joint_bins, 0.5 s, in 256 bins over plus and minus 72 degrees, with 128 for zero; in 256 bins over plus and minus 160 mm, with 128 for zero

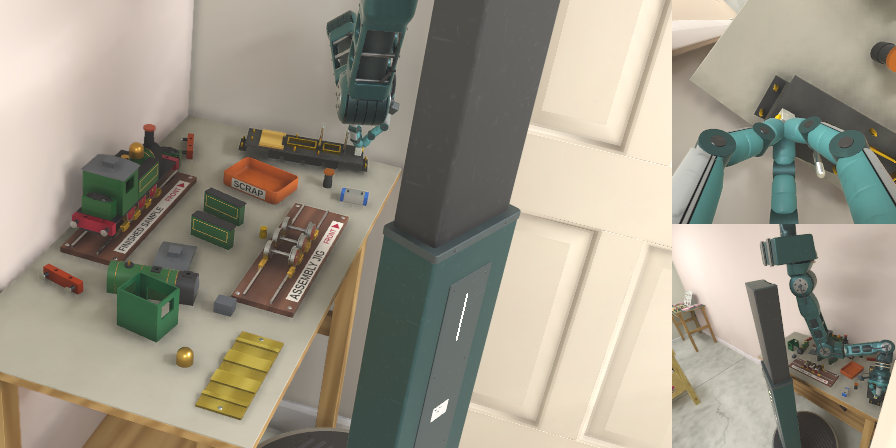R joints 40 11 92 -39 -106 -90, 309 -274 70, 3 2 -100, 76 65 4, 0, tips 0 -8 153, 7 4 153, -6 4 153. Torso joints 833. Base. Camera -850 1215 1013, 53 -66 -52, -72 -68 12

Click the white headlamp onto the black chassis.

137 127 129 139 133 124 0 128 128 128 129 129 128 127 128 128 128 128 128 128
